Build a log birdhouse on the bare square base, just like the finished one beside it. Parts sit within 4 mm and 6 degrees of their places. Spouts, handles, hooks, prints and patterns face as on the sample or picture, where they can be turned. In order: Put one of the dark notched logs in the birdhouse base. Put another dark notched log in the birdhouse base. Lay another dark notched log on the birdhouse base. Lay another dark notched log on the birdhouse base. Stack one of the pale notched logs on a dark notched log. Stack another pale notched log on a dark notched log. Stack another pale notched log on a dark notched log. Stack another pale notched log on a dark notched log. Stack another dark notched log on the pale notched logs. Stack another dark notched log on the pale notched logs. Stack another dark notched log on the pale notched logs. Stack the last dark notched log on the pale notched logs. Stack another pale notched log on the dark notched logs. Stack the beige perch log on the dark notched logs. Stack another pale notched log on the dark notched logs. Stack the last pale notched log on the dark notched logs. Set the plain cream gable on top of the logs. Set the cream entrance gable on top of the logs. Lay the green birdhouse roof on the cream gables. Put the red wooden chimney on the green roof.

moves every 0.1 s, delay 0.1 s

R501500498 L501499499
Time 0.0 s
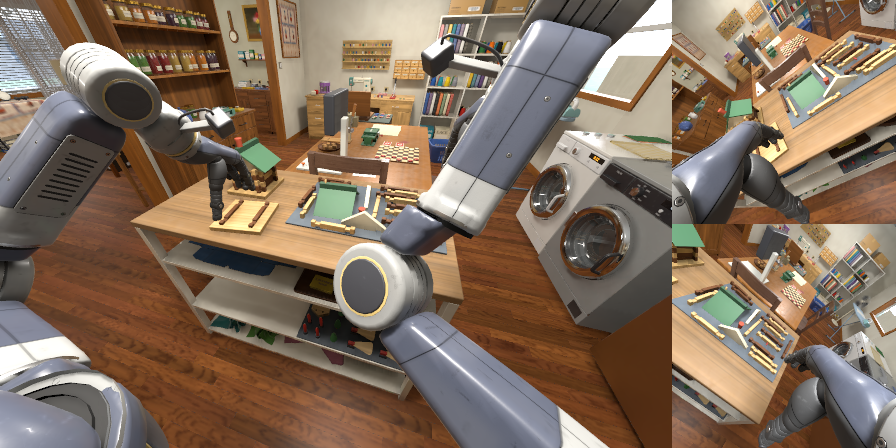C537 R555544338500600500522500598096t515488623i521606624m504606625r487607622l472604602e517555289 L451561348500600500479500402096t515512623i521394624m504394625r487393622l472396602e391555289 E512537

hold
R501499499i501500500r500489501l500498501
Ri502500500m501500500r500458494l502476507
Rm502500500r502437467l506446496
Rm502500500r503451448l507440468
Ri501500500l505464455
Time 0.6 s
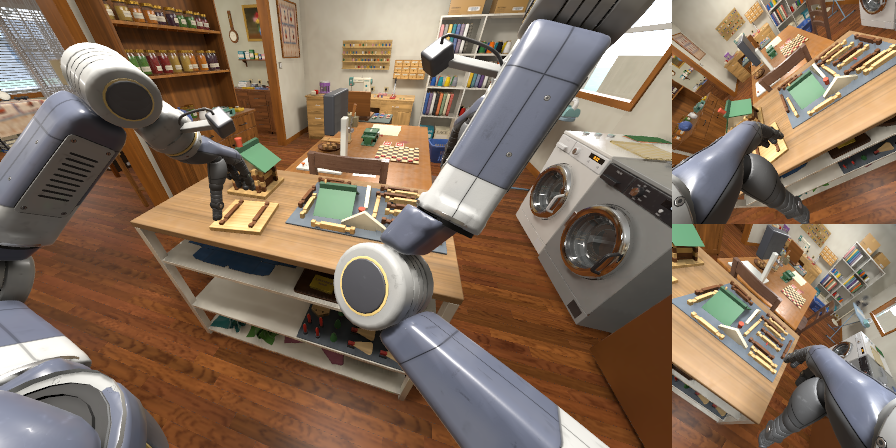C537 R555544338500600500522500598096t515488623i523605624m505606625r488560612l474574609e517555289 L451561348500600500479500402096t515512623i521394624m504394625r487393622l472396602e391555289 E512537

Rl501490466
Rl500501485
Rr500500498l501500496
R501498498r500501496l500501497 L501497498
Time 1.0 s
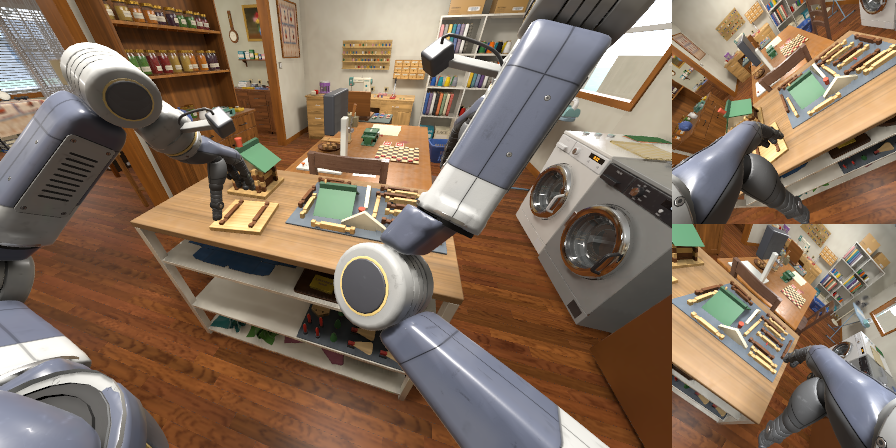C537 R555544338500600500522500598096t515488623i524605624m506606625r490539570l478538562e517555289 L451561348500600500479500402096t515512623i521394624m504394625r487393622l472396602e391555289 E512537

R501493498r500501496l500500499e500494500 L501493498e500494500
R501487499l500501499e500488500 L501487498e500487500
R501481499e500482500 L500481498e500482501
R501477498e501478500 L501476499e501479502
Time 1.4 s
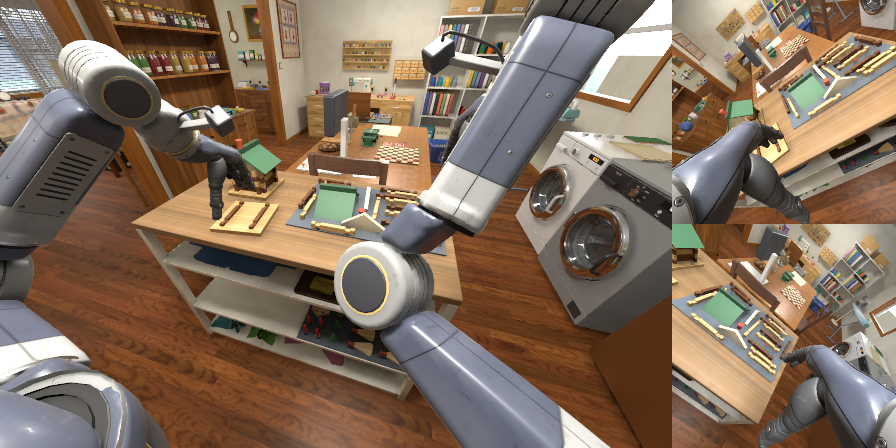C538 R555543338500600500522500598096t515488623i524605624m506606625r490540567l479539560e517554289 L451560348500600500479500402096t515512623i521394624m504394625r487393622l472396602e391554289 E512537

R501475498e502477500 L501475499e502478502
R501481499e501482501 L501480499e501482501
R501481499e500482501 L501481499e500482501
R501478498e500479500 L501478498e500479501
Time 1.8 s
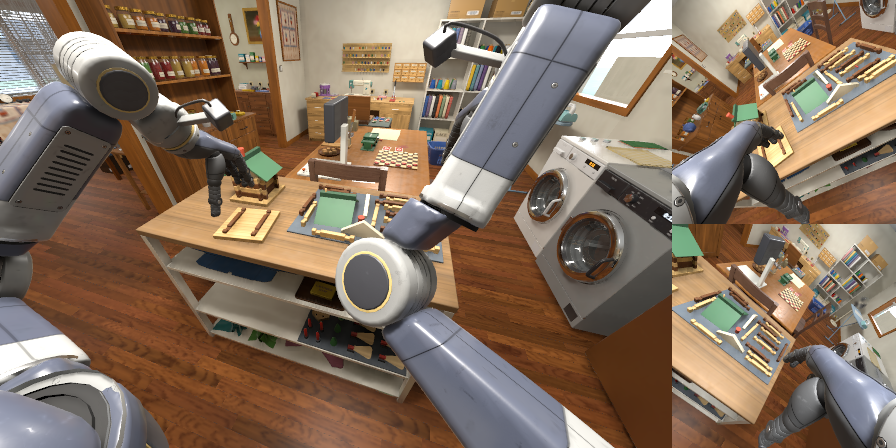C537 R555542338500600500522500598096t515488623i524605624m506606625r490540566l479539560e517554289 L451559348500600500479500402096t515512623i521394624m504394625r487393622l472396602e392554290 E512537

R501477498e500478500 L501477498e500479500
R501479498e500480500 L501478498e500480500
R501481499e500482500 L501481499e500481500
R501481499e500482500 L501481499e500482501
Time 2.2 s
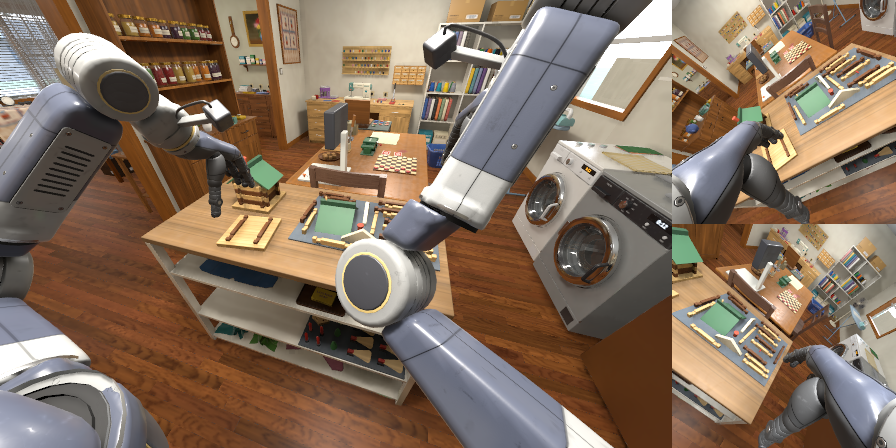C537 R555542338500600500522500598096t515488623i524605624m506606625r490540566l479539560e517554289 L451559348500600500479500402096t515512623i521394624m504394625r487393622l472396602e392554289 E512537

R501481499e500481500 L501480498e500482501
R501480498e500481500 L501479498e500481501
R501479498e500480500 L501479498e500480500
R501480498e500481500 L501480499e500481500
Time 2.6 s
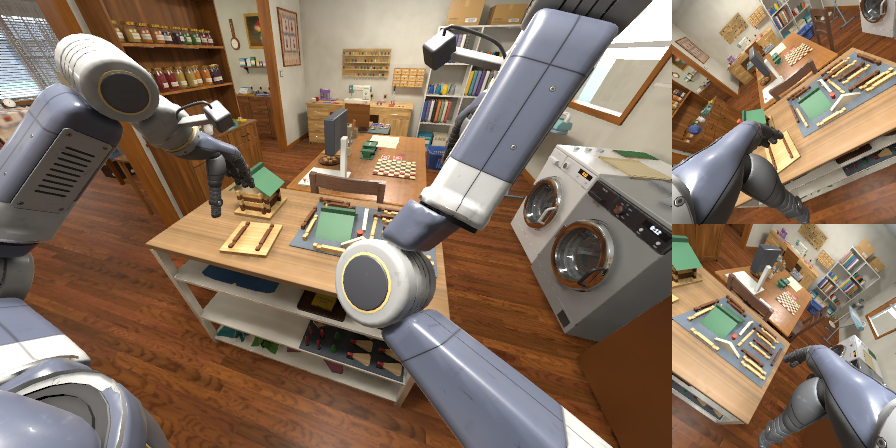C537 R555542338500600500522500598096t515488623i524605624m506606625r490540566l479539560e517553289 L451559348500600500479500402096t515512623i521394624m504394625r487393622l472396602e392553289 E512537

R501482498e500483500 L500482499e500482501
R501484498e499484500 L501483499e499483500
R501488499e499488500 L501488498e499487500
R501494499 L501494498e499493499
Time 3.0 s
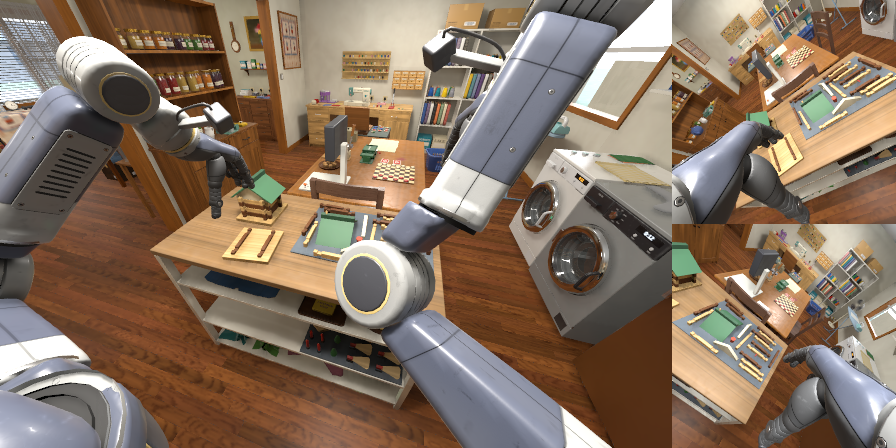C537 R555543338500600500521500598096t515488623i524605624m506606625r490540566l479539560e517554289 L451560348500600500479500402096t515512623i521394624m504394625r487393622l472396602e392555289 E512537

Le500498500
hold
hold
hold
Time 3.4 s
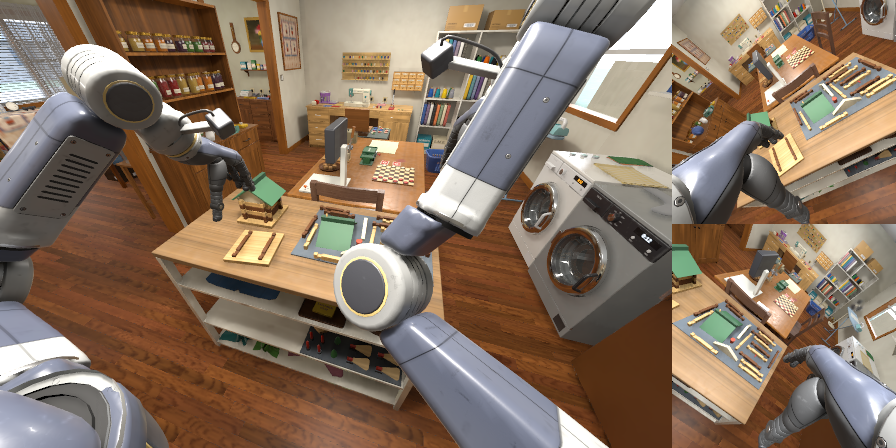C537 R555544338500600500521500598096t515488623i524605624m506606625r490540566l479539560e517555289 L451561348500600500479500402096t515512623i521394624m504394625r487393622l472396602e391555289 E512537

hold
Le504509508
Le509517516
Le512523520
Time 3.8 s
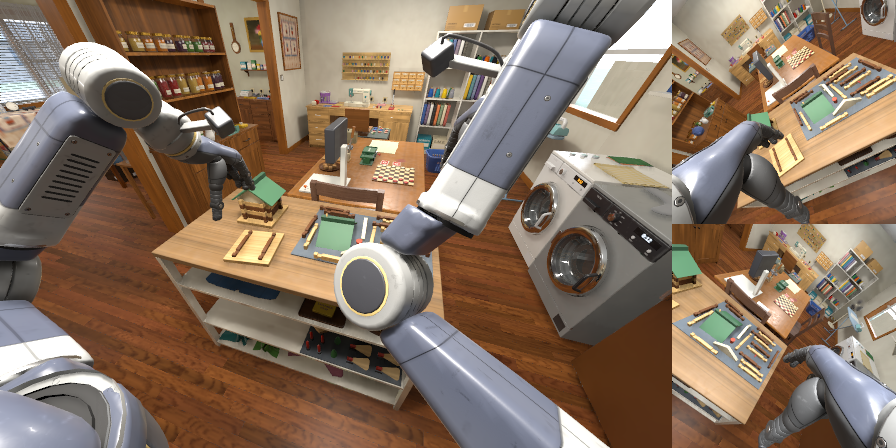C537 R555544338500600500522500598096t515488623i524605624m506606625r490540566l479539560e517555289 L451560348500600500479500402096t515512623i521394624m504394625r487393622l472396602e392557290 E512537

Le511516516
hold
hold
hold
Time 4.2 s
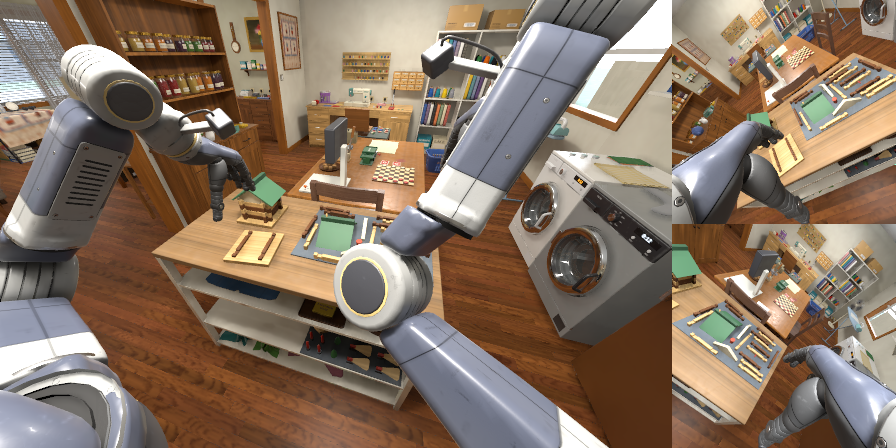C538 R555544338500600500522500598096t515488623i524605624m506606625r490540566l479539560e517555289 L451561348500600500479500402096t515512623i521394624m504394625r487393622l472396602e396563296 E512537

hold
hold
B502500502
B507499510
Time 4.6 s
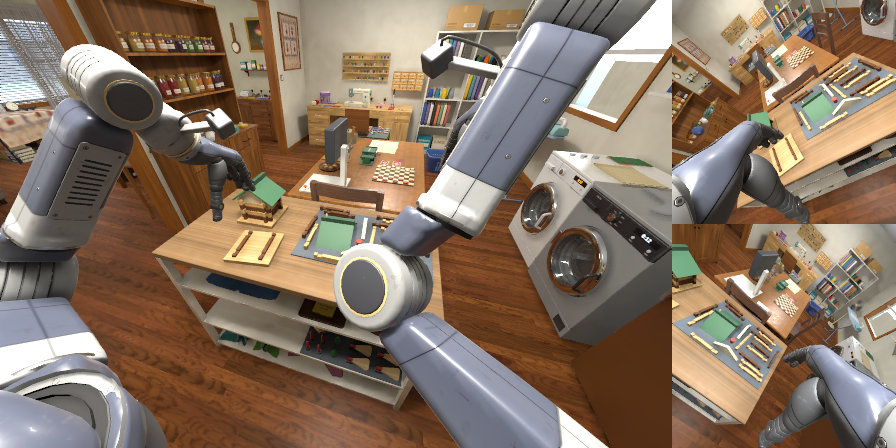C537 R555544338500600500522500598096t515488623i524605624m506606625r490540566l479539560e517555289 L451561348500600500479500402096t515512623i521394624m504394625r487393622l472396602e396563296 E512537

B515498522
B523497535
R501501502 B531497546
B537497555
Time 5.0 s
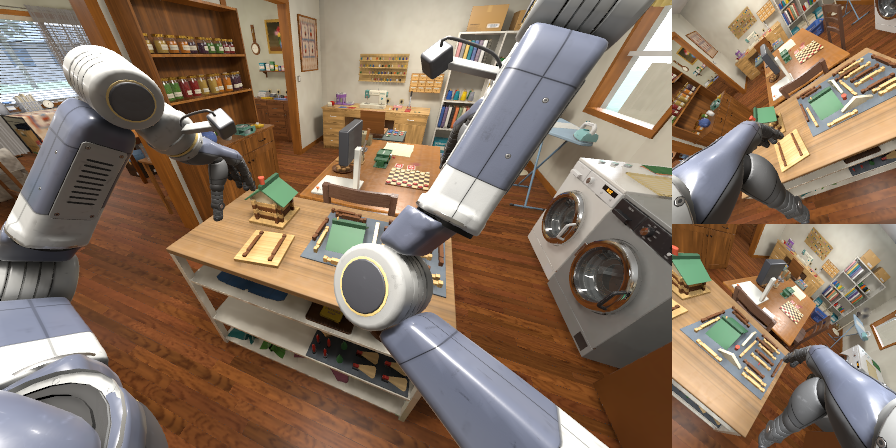C537 R555544339500600500522500598096t515488623i524605624m506606625r490540566l479539560e518556289 L451561348500600500479500402096t515512623i521394624m504394625r487393622l472396602e397563298 E512537

B543496563
B547496569
B549496573
B550497575
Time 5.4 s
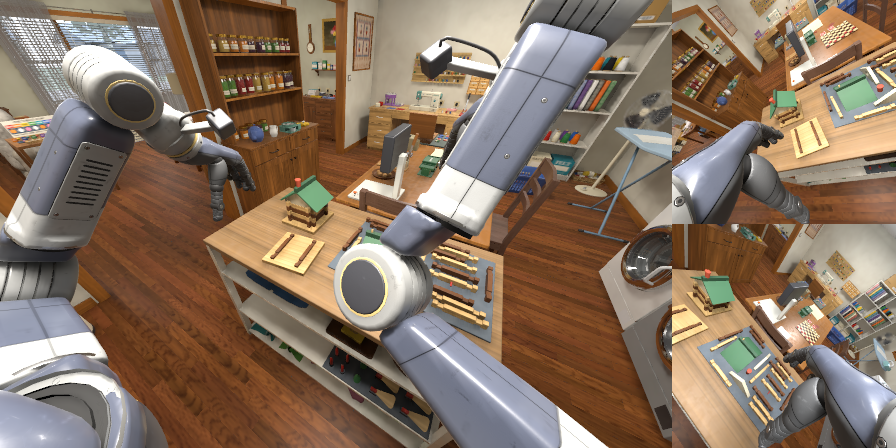C537 R555545339500600500522500598096t515488623i524605624m506606625r490540566l479539560e517556289 L451561348500600500479500402096t515512623i521394624m504394625r487393622l472396602e395563296 E512537

B550497575
B549497573
B546496568
B542496562
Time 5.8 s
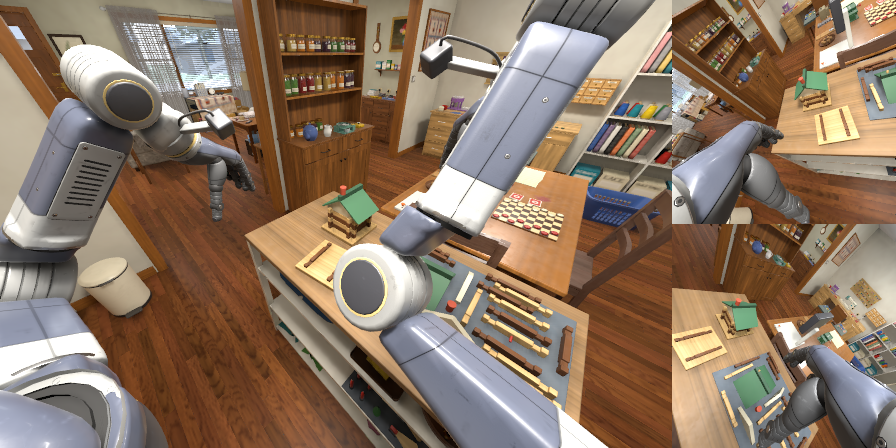C538 R555544338500600500522500598096t515488623i524605624m506606625r490540566l479539560e518555286 L451561348500600500479500402096t515512623i521394624m504394625r487393622l472396602e396563296 E512537

B537497554
B530497545
B522497534
B514498523
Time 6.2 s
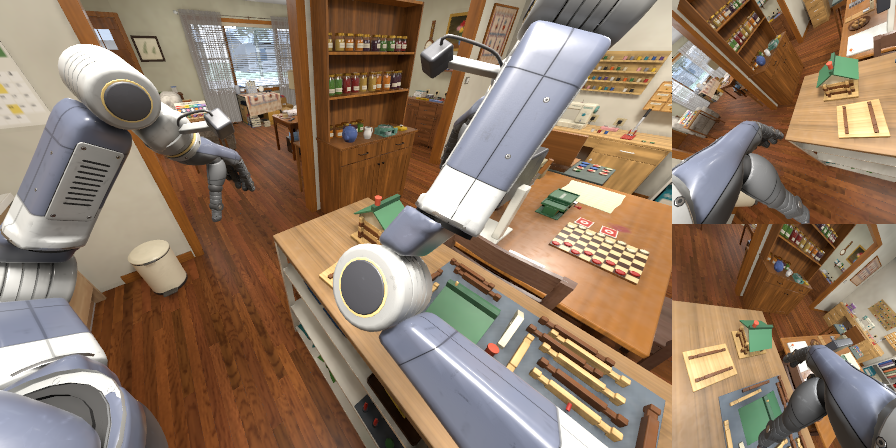C538 R555544338500600500522500598096t515488623i524605624m506606625r490540566l479539560e517555287 L451561347500600499479500402096t515512623i521394624m504394625r487393622l472396602e396563295 E512537

B507499510
hold
hold
hold
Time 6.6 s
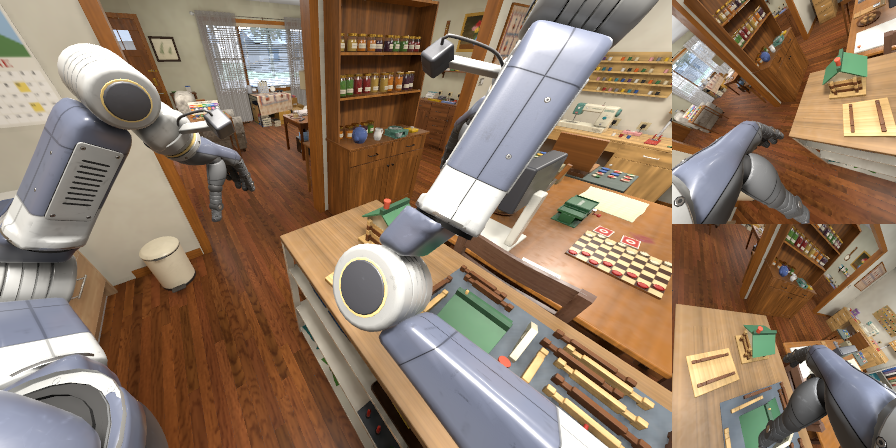C538 R555544338500600500522500598096t515488623i524605624m506606625r490540566l479539560e517555289 L451561347500600500479500402096t515512623i521394624m504394625r487393622l472396602e395563295 E512537

hold
hold
hold
hold
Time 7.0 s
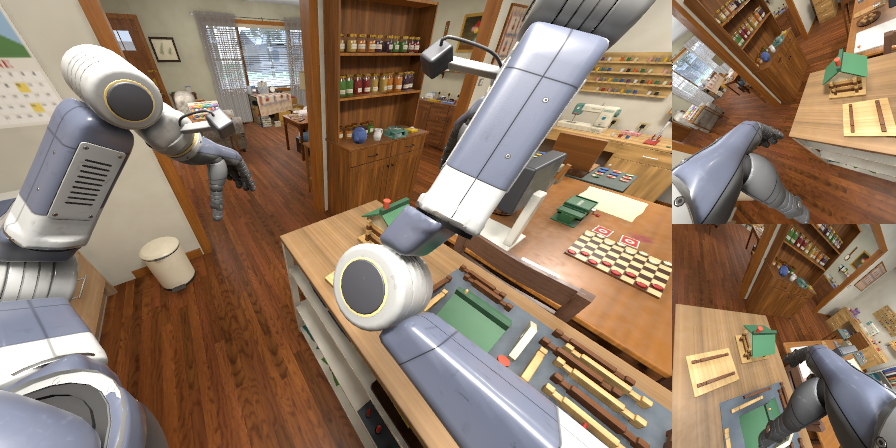C538 R555544338500600500522500598096t515488623i524605624m506606625r490540566l479539560e517555289 L451561348500600500479500402096t515512623i521394624m504394625r487393622l472396602e396563296 E512537

hold
E499500
E486505
R501500499 E459514
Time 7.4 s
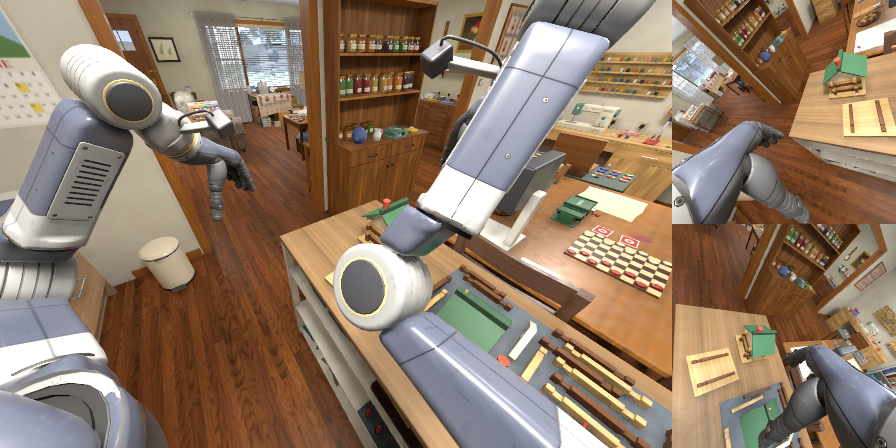C538 R555544338500600500521500598096t515488623i524605624m506606625r490540566l479539560e517555289 L450561347500600500479500402096t515512623i521394624m504394625r487393622l472396602e395563296 E512537

E426526
E398536
E385540
E390538
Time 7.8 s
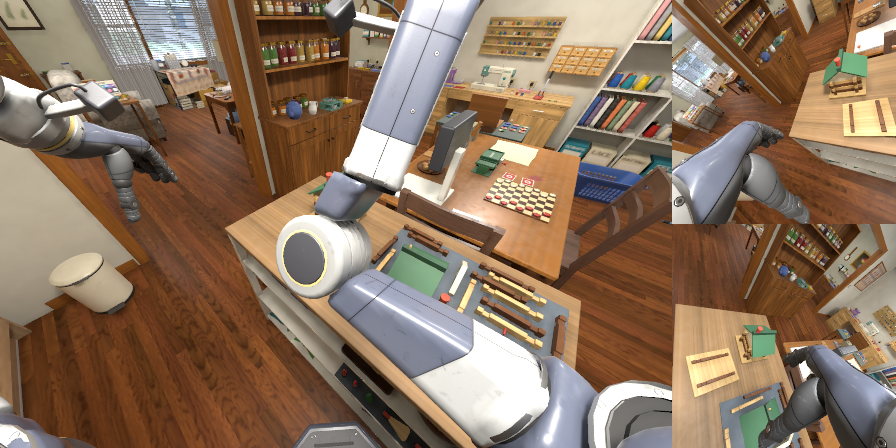C543 R524542349500600500496500600096t515488623i524605624m506606625r490540566l479539560e500553292 L421559331500600500505500400096t515512623i521394624m504394625r487393622l472396602e381561267 E497542

E413530
E447519
hold
hold
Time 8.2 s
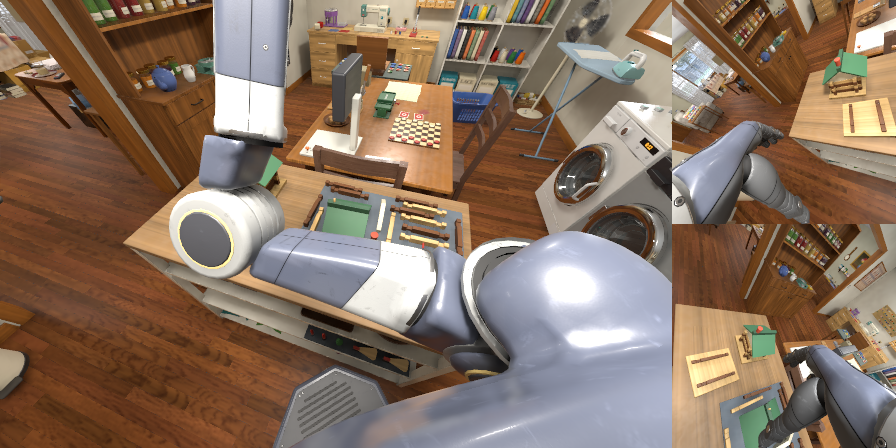C551 R472539349500600500455500589096t515488623i524605624m506606625r490540566l479539560e474550287 L386556290500600500545500411096t515512623i521394624m504394625r487393622l472396602e375558215 E473551

hold
hold
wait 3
R501498501501500500500
R500494505503501501500e502502507
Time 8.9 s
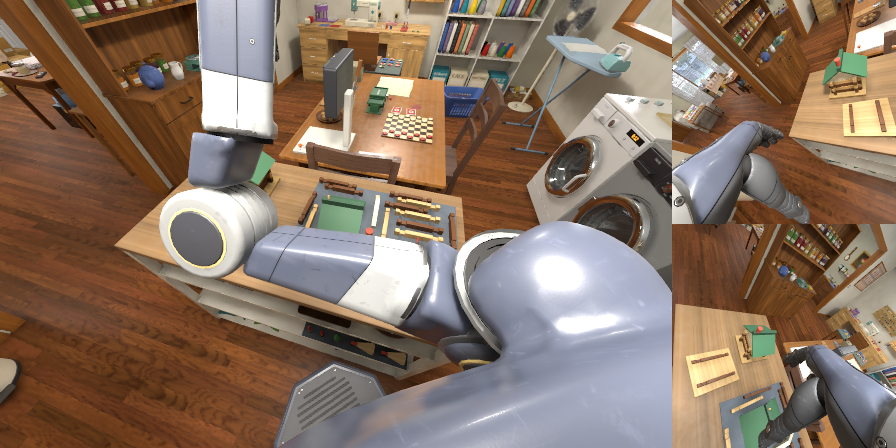C552 R470539349500600500453500589096t515488623i524605624m506606625r490540566l479539560e473550286 L385555288500600500547500412096t515512623i521394624m504394625r487393622l472396602e376558213 E472551

R500490510505502502500e503503510
R499487514507502503500e505502515
R497482518509503504500e507503519
R495479522511503504500e509504523
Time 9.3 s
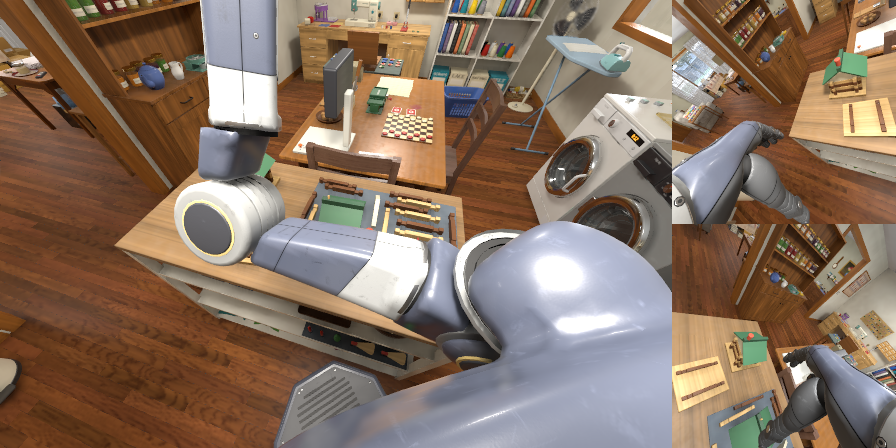C552 R469534354497600509456491589096t515488623i524605624m506606625r490540566l479539560e474551290 L385555288500600500547500412096t515512623i521394624m504394625r487393622l472396602e376558213 E472551

R493477525512503504500e512503527
R492478527512503505500e516507531
R490480528511502505500e520507534
R489483530510502505500e524506536
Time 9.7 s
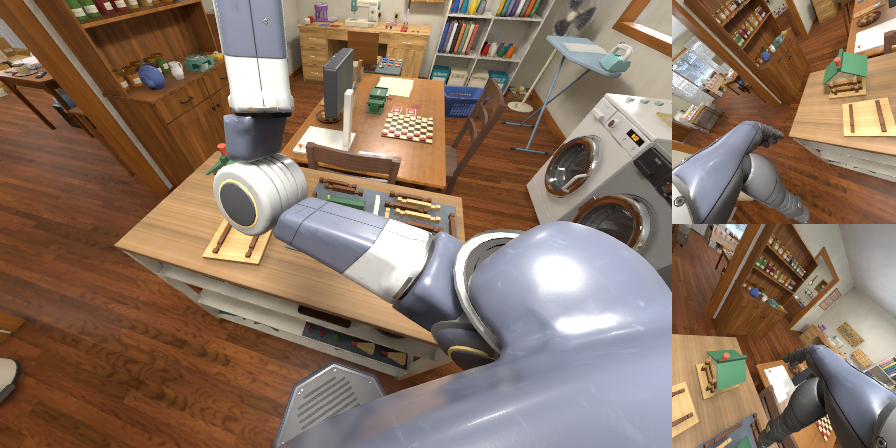C552 R465524367492596527461473588096t515488623i524605624m506606625r490540566l479539560e479552302 L385555288500600500547500412096t515512623i521394624m504394625r487393622l472396602e376558213 E472551

R488489532509501505500e527508535
R488498534506501505500e530508534
R490507536503501506500e535507535
R494517539499502506500e540509533
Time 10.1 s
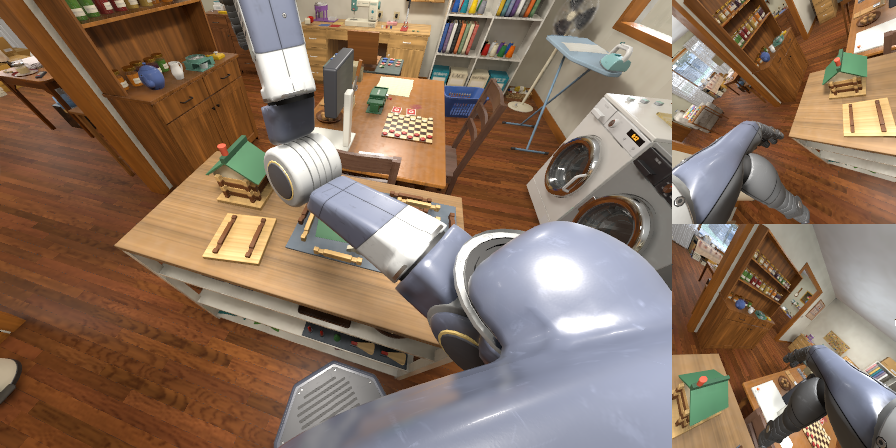C552 R458521382488592537465461585096t515488623i524605624m506606625r490540566l479539560e491555317 L385555288500600500547500412096t515512623i521394624m504394625r487393622l472396602e376558213 E472551

R501528543495503507500e543507531
R509536545492505508500e546507528
R518544546489507510500e548508525
R527550546486509512500e550507521
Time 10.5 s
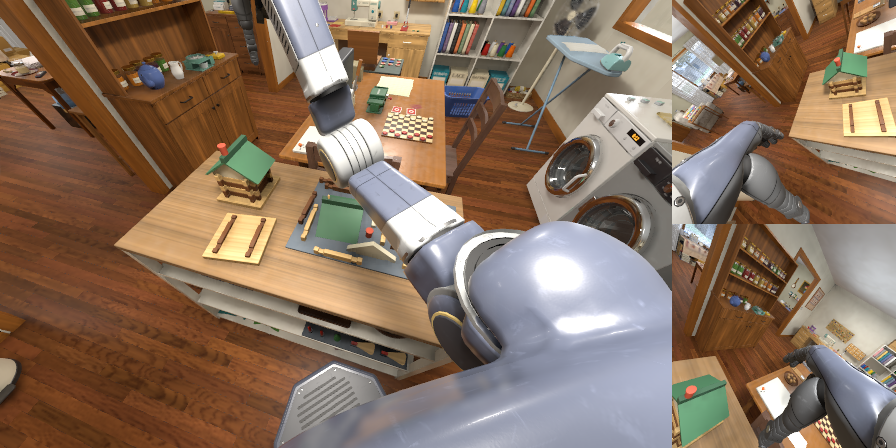C552 R459534400481594530475466591096t515488623i524605624m506606625r490540566l479539560e510558330 L385555288500600500547500412096t515512623i521394624m504394625r487393622l472396602e376558213 E472551

R537553545484512514500e551506517
R547553544483515515500e550504512
R554551541484518516500e547504508
R560548536485520516500e544505504
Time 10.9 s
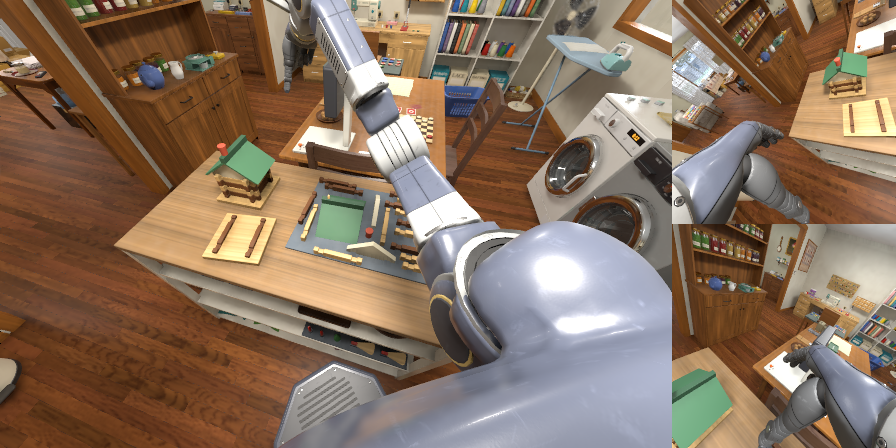C552 R475558420465593512499487599096t515488623i524605624m506606625r490540566l479539560e532560337 L385555288500600500547500412096t515512623i521394624m504394625r487393622l472396602e376558213 E472551

R563545531486520516500e541503502 L501500499
R564539527487521517500e538501499
R564533523489521516500e533501497
R560528518492520514500e529501497
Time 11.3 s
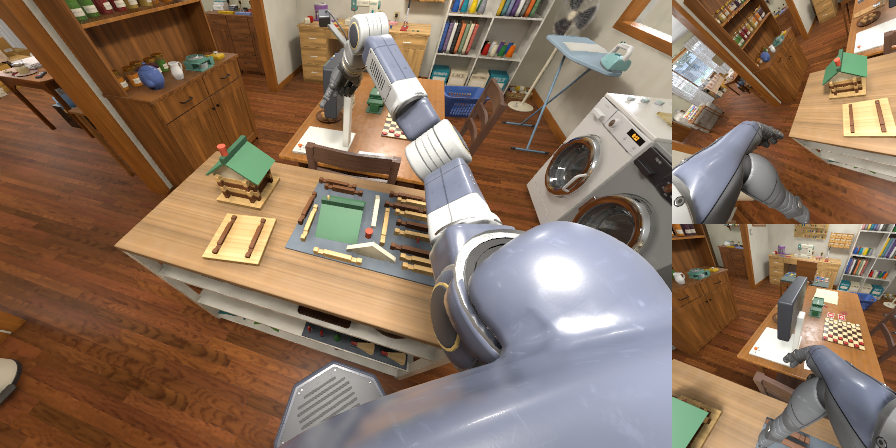C552 R502577433446584508531511594096t515488623i524605624m506606625r490540566l479539560e551562338 L384556288500600500547500412096t515512623i521394624m504394625r487393622l472396602e375558212 E472551

R555525513493518512500e525502495
R547519509495515510500e519501497
R539514507496513508500e513501496
R528509504497510506500e509498497
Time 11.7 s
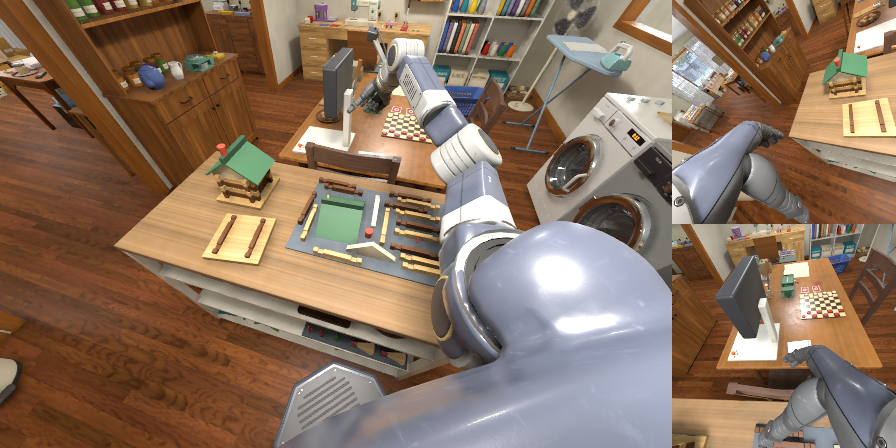C552 R522586439435575514549526583096t515488623i524605624m506606625r490540566l479539560e563563335 L384555288500600500547500412096t515512623i521394624m504394625r487393622l472396602e375558213 E472551

R517505501499506503500
R507501499500502501500
hold
hold
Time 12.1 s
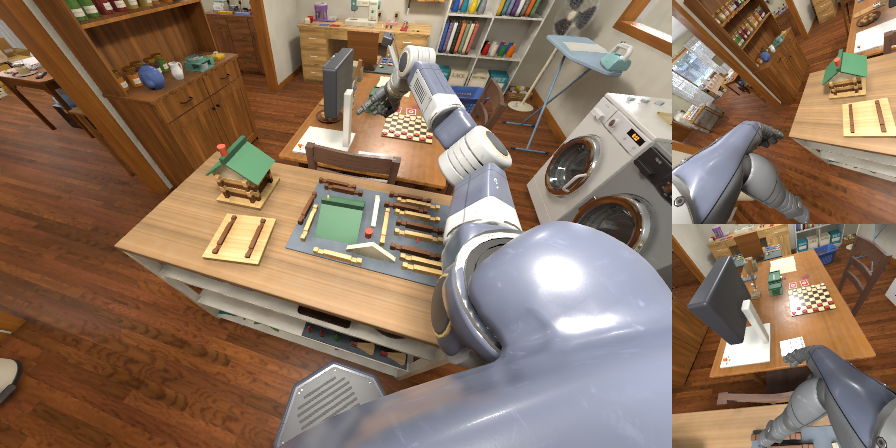C552 R531589441432571519555532577096t515488623i524605624m506606625r490540566l479539560e567563334 L384556288500600500547500412096t515512623i521394624m504394625r487393622l472396602e375558213 E472551

hold
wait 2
R501499498
R501498497
hold
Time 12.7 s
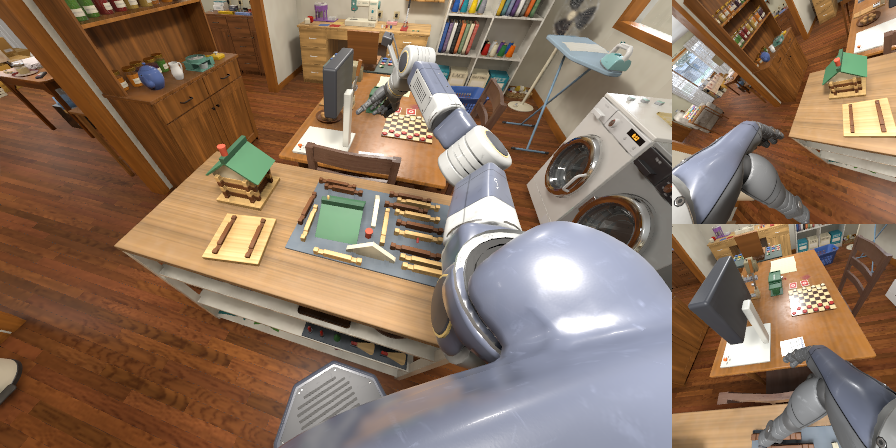C552 R531589441432571519555531577096t515488623i524605624m506606625r490540566l479539560e567563334 L384556288500600500547500412096t515512623i521394624m504394625r487393622l472396602e375558213 E472551

hold
R499500497t500501500i500499500m500499500
R496500493t500509501i500488501m500491500
R493499487500499498500t500512501i500485501m500488500
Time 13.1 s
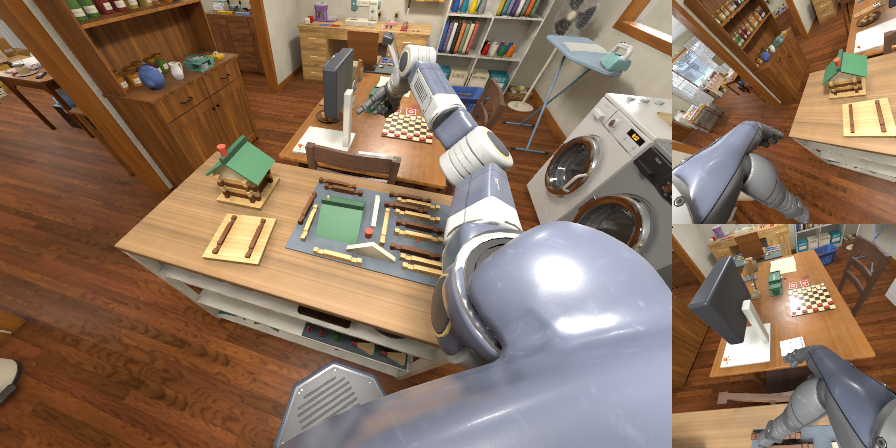C552 R531589440432571519555531577096t515488623i524605624m506606625r490540566l479539560e568563334 L384556288500600500547500412096t515512623i521394624m504394625r487393622l472396602e375558213 E472551

R488499480500498494500t500514501i500487500m500488500
R483502476499497490500t500511500i500488500m500488500
R484512478499495487500t500512500i500488500m500488500
R487522484500494484500t500513500i500488500m500488500e499501500
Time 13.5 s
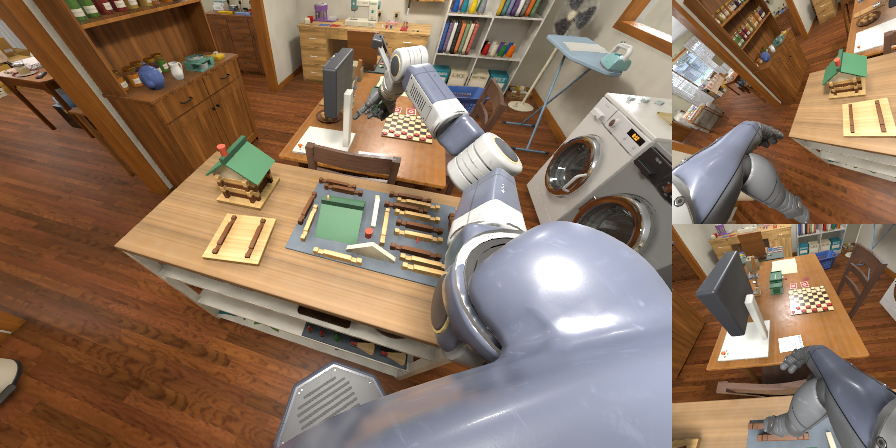C552 R526589433438577517555527579070t515504625i524587625m506591625r490540566l479539560e572565332 L384555288500600500547500412096t515512623i521394624m504394625r487393622l472396602e375558213 E472551

R491529489501493483500t500512500i500488500m500488500
R493531492501493483500t500510500i500488500m500488500
R495533494502494483500t500509500i500495500m500488500
R496532495503494484500t500509500i500495500m500495500
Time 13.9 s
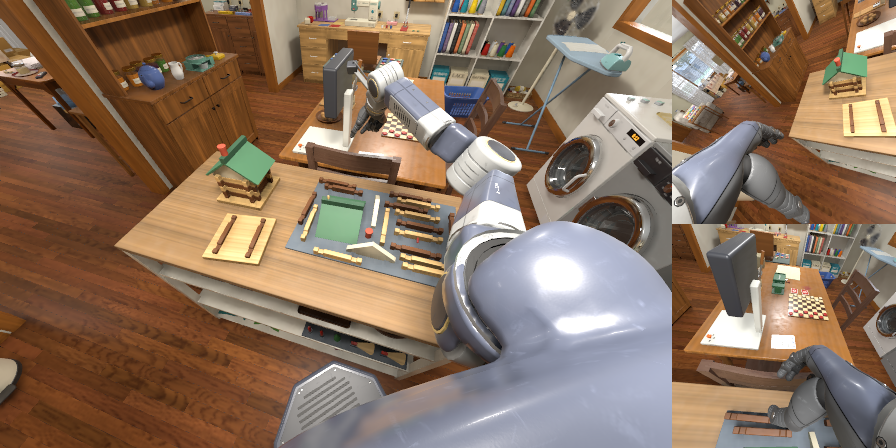C552 R522602428458590512553513584039t515519624i524571625m506575625r490540566l479539560e571567332 L384556288500600500547500412096t515512623i521394624m504394625r487393622l472396602e375558213 E472551

R496532496503494484500t500503500m500495500e491508502
R496532496504494484500t500504500e491505503
R497531497504494485500t500504499i500498499m500497499l500500499
R498530497505494485500t500502500i500499500m500499500l500499500
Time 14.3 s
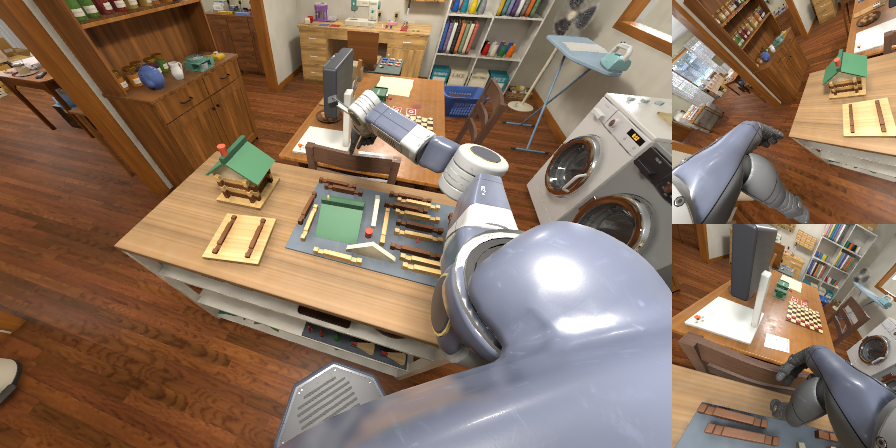C552 R521617426481597514546496589026t515525625i524566625m506567626r490540566l479539560e569570333 L384555288500600500547500412096t515512623i521394624m504394625r487393622l472396602e375558213 E472551

R498529497505495486500l500499500
R498528497505495488500i500501500
R499526498505496490500
R499524498504497493500l500501500
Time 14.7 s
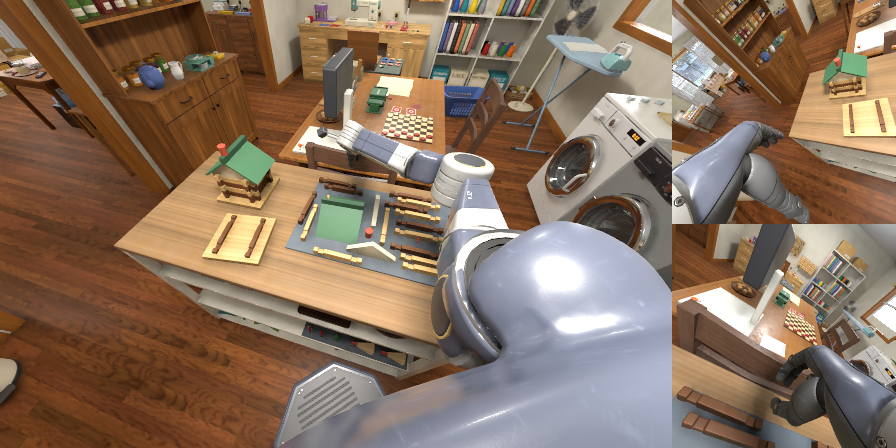C552 R521630426500598520536481592023t515527625i524565625m506566625r490540566l479538560e565575333 L384555288500600500547500412096t515512623i521394624m504394625r487393622l472396602e375558213 E472551

R500521498502498495500e492507500
R500518498501499497500e492504501
R500513499e493506500
R501510499501500499500e495506499
